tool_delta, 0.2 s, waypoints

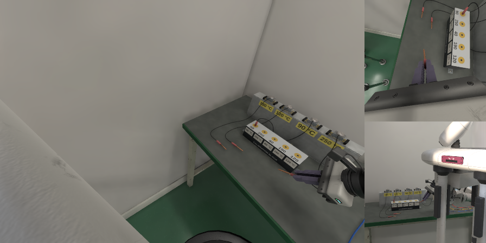R 374 458 233, -32 79 52, 59 -26 76, 7. Base. Camera 578, 0 69 73, 100 0 0

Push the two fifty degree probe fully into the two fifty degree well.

R502532486503489484493 B500500500
